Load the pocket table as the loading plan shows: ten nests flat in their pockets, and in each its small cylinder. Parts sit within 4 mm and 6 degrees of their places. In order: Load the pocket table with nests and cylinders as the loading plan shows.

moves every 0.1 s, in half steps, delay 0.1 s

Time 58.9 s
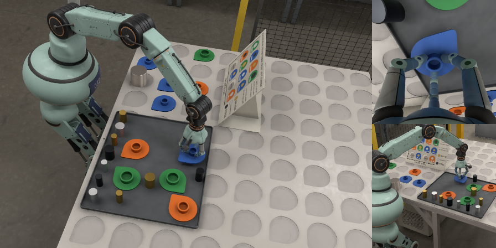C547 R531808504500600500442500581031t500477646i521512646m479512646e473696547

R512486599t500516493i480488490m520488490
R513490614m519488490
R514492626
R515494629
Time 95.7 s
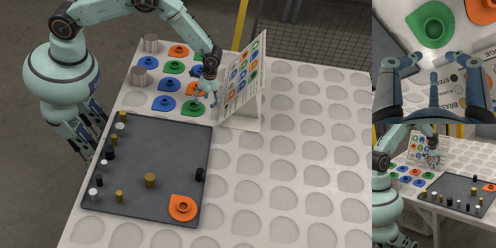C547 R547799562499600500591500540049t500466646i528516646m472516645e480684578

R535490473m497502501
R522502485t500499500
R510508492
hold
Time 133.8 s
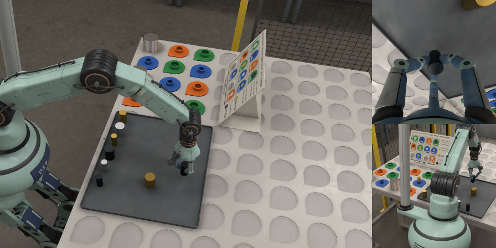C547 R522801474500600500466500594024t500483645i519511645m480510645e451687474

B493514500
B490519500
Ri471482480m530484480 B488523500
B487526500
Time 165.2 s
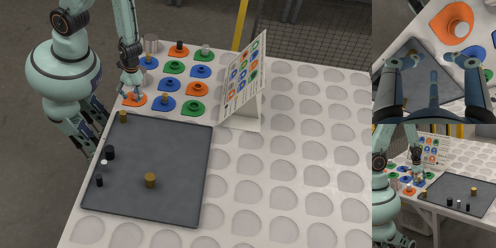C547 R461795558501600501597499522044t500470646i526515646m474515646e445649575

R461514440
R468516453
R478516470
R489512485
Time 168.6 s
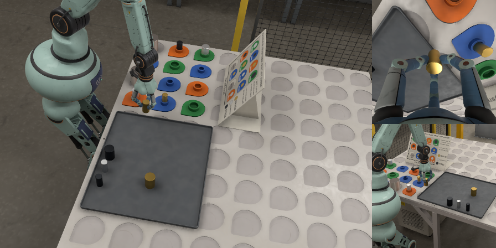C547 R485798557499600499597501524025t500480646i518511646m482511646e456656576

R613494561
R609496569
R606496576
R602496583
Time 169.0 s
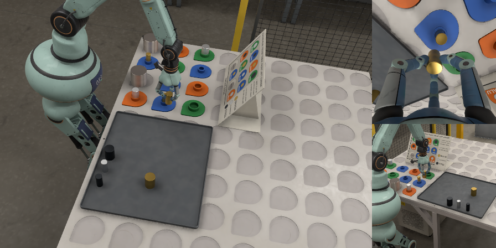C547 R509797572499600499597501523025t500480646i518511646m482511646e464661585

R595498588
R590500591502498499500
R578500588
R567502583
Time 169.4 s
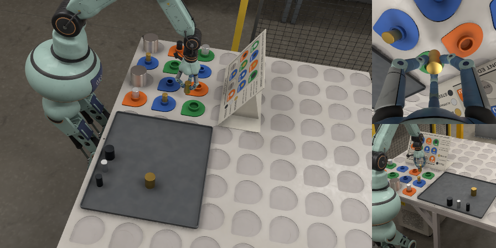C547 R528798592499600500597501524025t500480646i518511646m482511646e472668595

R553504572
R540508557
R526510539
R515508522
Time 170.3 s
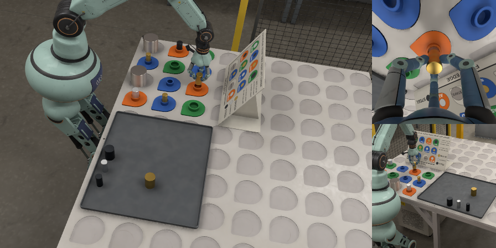C547 R538801606500600500597500524025t500480646i518511646m482511646e478675602

R500504500
R498512500499500498500
R498516500
R498516500498500500500
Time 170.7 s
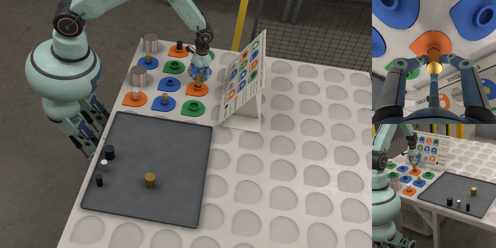C547 R538803606501600500597499524025t500480646i518511646m482511646e478676603

R500518498
R500522500t500523488i471482479m529483479
R500522500t500511495i485491492m515491492
R500516500t500499500i500500501m500500501
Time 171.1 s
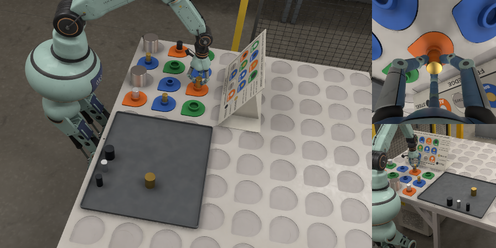C547 R538808606501600499597500524025t500480646i518511646m482511646e480680603

R500506500t500498500i502501500m498501500
Rt500496500i503502500m497502500
Rt500494500i506504499m494504499
Rt500493500i506503500m493504500
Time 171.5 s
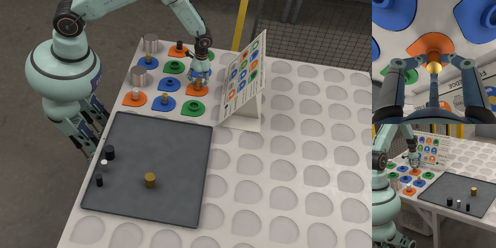C547 R538809606501600499597499524034t500475646i522513646m479513646e481680603

Rt500496500i504502500m495502500
Rm498501500
R500494500
R500484500
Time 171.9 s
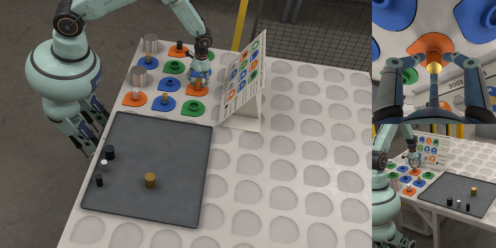C547 R538808606501600499597499524042t500471646i525515646m474515646e481680603

R497470495
R492460490500498500500
R480458473500496500500t500502500i497498499m503498499
R465462449500496502500t500509497i488493495m512493495
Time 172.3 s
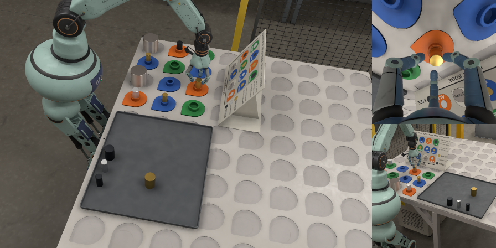C547 R536801603501600499597499526042t500471646i525514646m475515646e477674601

R449470427500494502500t500504499i494497498m506497498
R436478411500490500500t500510497i487492495m513492495
R432486402500490500500t500500501i500500501m500500501
R431490400500490502500t500496502i506504503m494503503
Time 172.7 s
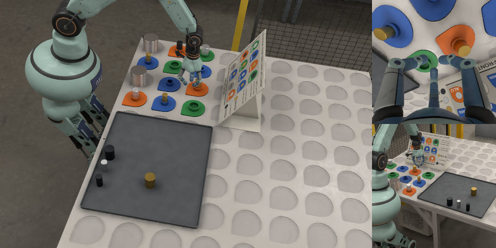C547 R524796585501600499595499532019t500480644i514508642m486508642e469665592

R429496399500490502500
R430498402500490502500i507504503
R429500399500490502500m497502501
R429500399500490502500
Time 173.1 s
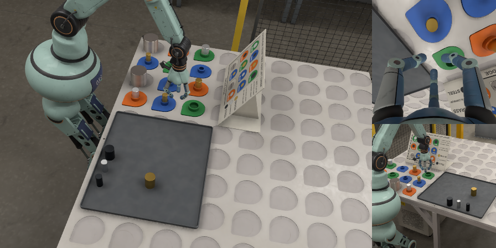C547 R509795562501600500592499539036t500474646i523513647m477513646e462660580

R430500402498490501500
R431500400498488501500
R431500400500490502500
R430502402500490502500
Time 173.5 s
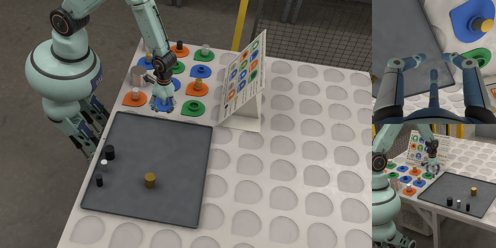C547 R494795540500600500589499546037t500473646i523513647m477513646e456659569

R430502402498490500500
R429500401498490500500
R429500401500490502500
R431500400500490502500
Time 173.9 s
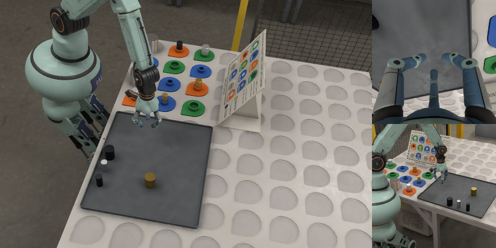C547 R478795518501600501585499553037t500473646i523513647m477513646e449660557

R433500400498490501500
R430500402498490501500
R430502402498490501500
R429502399500490502500
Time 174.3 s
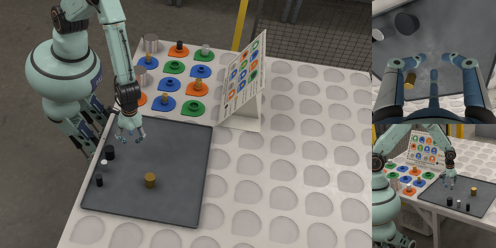C547 R463795497500600500581499559037t500473646i523513647m477513646e441664545

R431502400500490502500
R430504402498490500500
R438506412498490500500
R444506421498492501500
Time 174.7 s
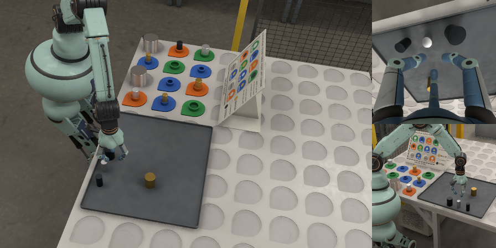C547 R449796476501600501576499565037t500473646i523513647m477513646e433670534

R453508436498494501500
R464510451500496500500
R477510466500496500500
R487510478
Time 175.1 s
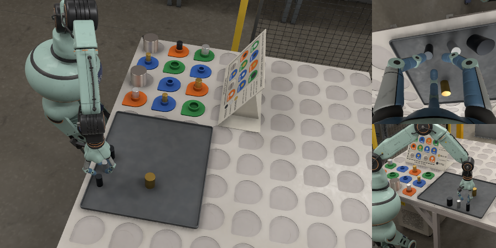C547 R441798464500600501573499568037t500473646i523513647m477513646e429676527

R496508491
R499504498
hold
hold
R500502500
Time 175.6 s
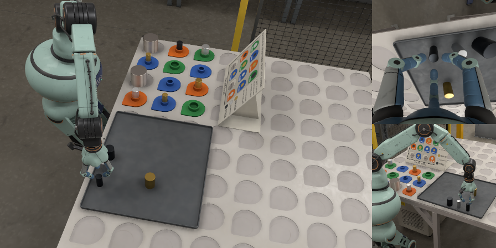C547 R440799463500600501573500569037t500473646i523513647m477513646e429678526

R500514500
R502526499
R502536499
R500536500t500503500i497498500m503498500
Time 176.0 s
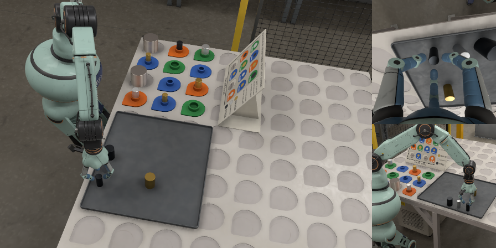C547 R441804462500600501573500569037t500473646i523513647m477513646e429681524

R500528500t500505498i492496497m507496497
R500518500t500504500i496498500m503498500
Rt500504501i496498501m503498501
Ri498499501
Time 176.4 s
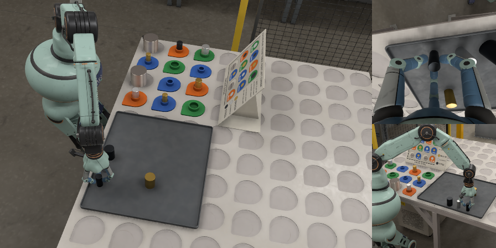C547 R441808462500600500573500569027t500478646i518511646m481511646e430684523

R500500500t500504500i496498500m503498500
Rt500505500i495497500m505497500
Rt500505500i499499500
Rt500502499i497498498m502499499
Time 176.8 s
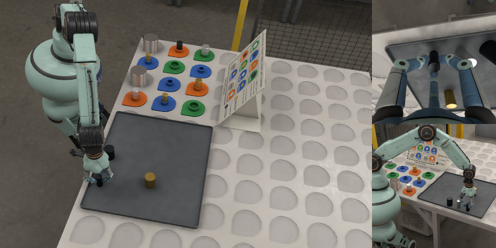C547 R441808462500600500573500569022t500482648i517510648m483510647e430684523

Rt500511494i485491491m514492492
Rt500520488i474485482m524486483
Rt500518490i476486484m522487485
Ri477486485
R500490500
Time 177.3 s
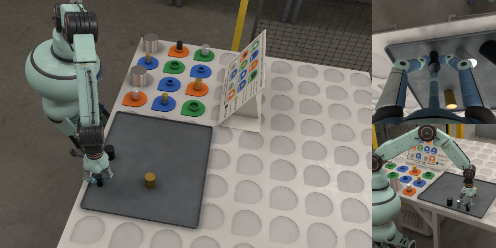C547 R441808463500600500573500569018t500483646i515509646m485509646e430684523

R500480502
R503462505
R507444512
R519434531t500519490i474485483m525486484
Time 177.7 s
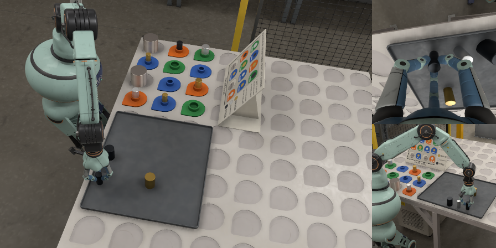C547 R441803463500600500573500569018t500483646i515509646m485509646e429678526

R533432553t500522488i472483480m527485481
R548442577t500524486i469482477m530484478
R558454596
R562472603i470482477
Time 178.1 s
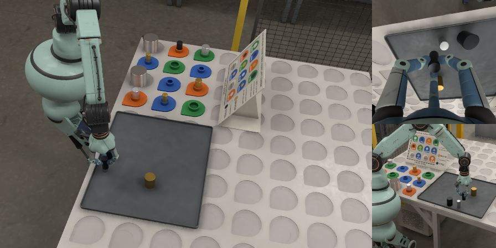C547 R449790477500600500573500569018t500483646i515509646m485509646e433664539

R563484607
R567494610
R565500608
R567504610
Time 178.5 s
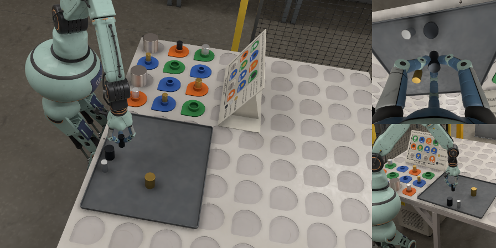C547 R463787500500600500573500568018t500483646i515509646m485509646e440657553

R567504610
R567506610
R565506608
R565504608
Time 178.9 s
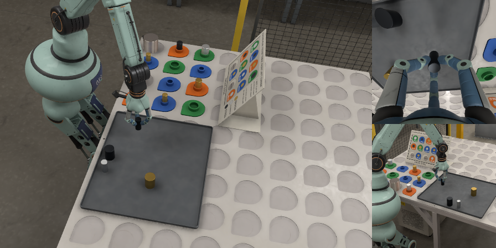C547 R477788524500600500573500569018t500483646i515509646m485509646e446654565

R565504608
R567506610
R567506608
R567504610
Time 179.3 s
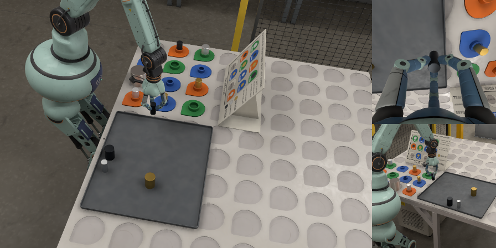C547 R490789548500600500573501569018t500483646i515509646m485509646e452653576

R567504610
R567506610
R567506608
R567506610
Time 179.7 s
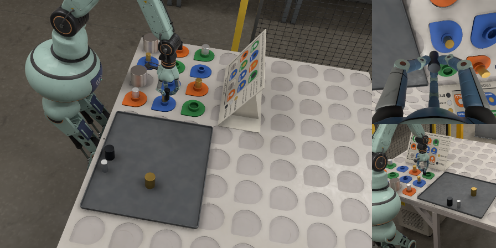C547 R504791572500600500573501569018t500483646i515509646m485509646e459656587

R569504610
R569504610
R568506606
R567506608
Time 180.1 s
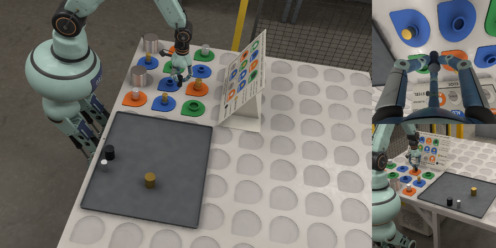C547 R518792596500600500573501569018t500483646i515509646m485509646e466661599

R565506608
R565510608
R564512603
R558514596
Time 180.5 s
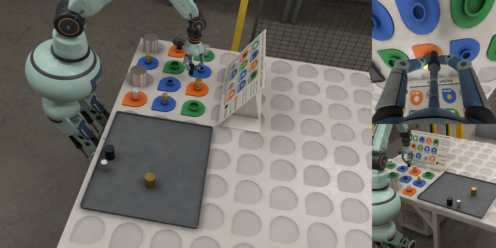C547 R532794620499600500573501569018t500483646i515509646m485509646e473670610

R551516582
R540518565
R530520548
R518518529
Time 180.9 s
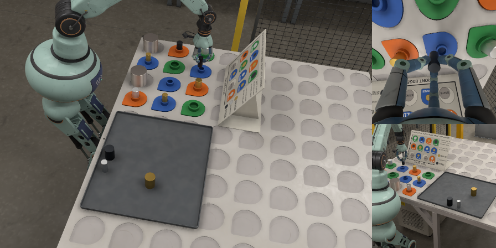C547 R542798636499600500573501569018t500483646i515509646m485509646e479680618

R509514512
R503508503
hold
hold
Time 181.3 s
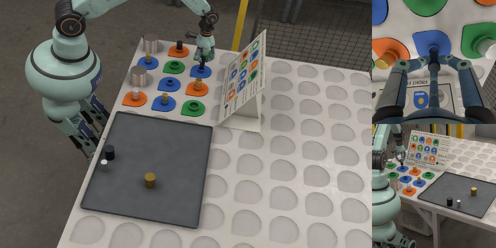C547 R544801639500600500573500569018t500483646i515509646m485509646e480682619

hold
R500508500501500502500
R500518500
R499520498
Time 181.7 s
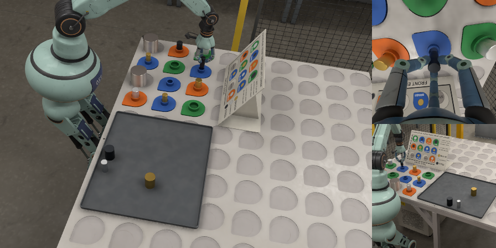C547 R544803639499600501573500569018t500483646i515509646m485509646e480684619

R500518500m531485478
R500518500
R500522500t500518490i476485484m524488484
R500520500t500506497i491495496m509495496
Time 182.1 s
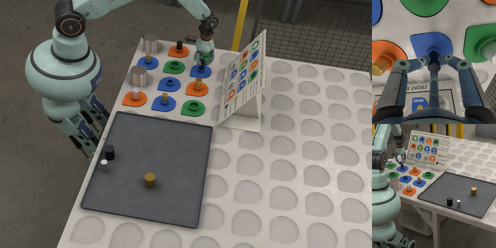C547 R544807639499600501573500569018t500483646i515509646m485509646e482687620

R500514500t500499500i501501500m499500500
Rt500497500i502502500m497501500
Rt500496500i504503500m496503500
Rt500493500i506503500m494504500
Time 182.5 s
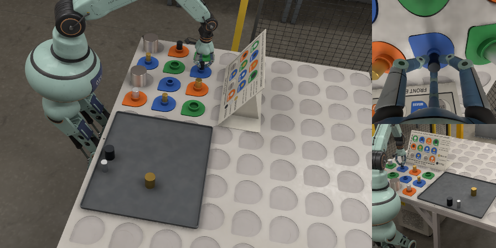C547 R544809639499600501573500569024t500480646i517511646m482510646e482688620

hold
hold
R499490498
R497476493
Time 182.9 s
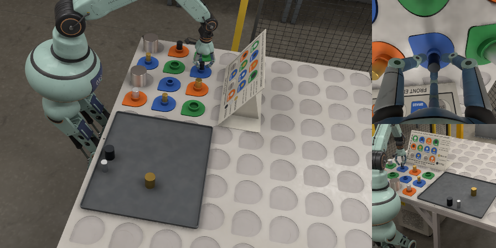C547 R543808639499600501573500569036t500474646i522513646m477513646e482687620

R493460478
R485452458t500493500i506503500m494503500
R476454429t500492500i507504500m493504500
R467460402
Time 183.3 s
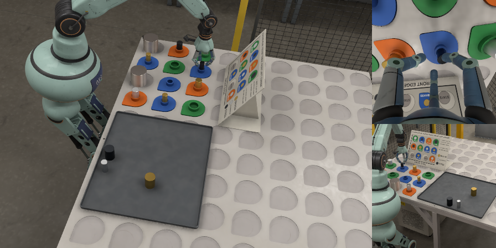C547 R541799629499600501573500569045t500469646i526515647m473515646e478678614

R464472391
R461482384
R461492384
R461496384
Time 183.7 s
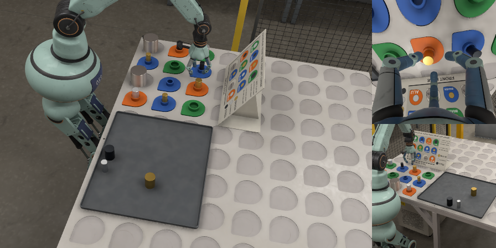C547 R533794605499600501573499569052t500466646i529517647m470517646e473669601

R462498380
R461500384
R460502382
R462502382
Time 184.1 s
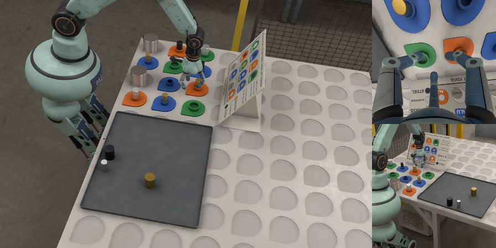C547 R524794579499600502573500569052t500466646i529517647m470517646e469665588

R461500384
R461500384
R460502382
R460502382
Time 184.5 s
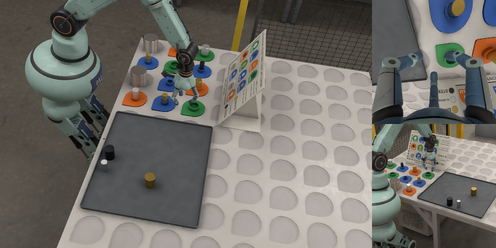C547 R516795553499600502573500569052t500466646i529517647m470517646e466665576

R462500382498500500500
R461500384
R461502384
R462500382
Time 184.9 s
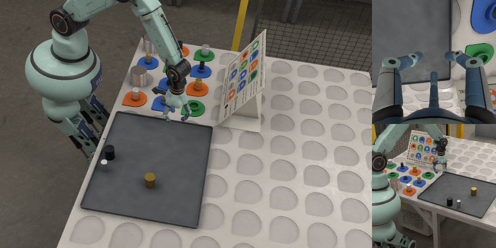C547 R508795528500600502573499569052t500466646i529517647m470517646e462668563

R462500382
R460502382496500499500
R460502382
R461502384
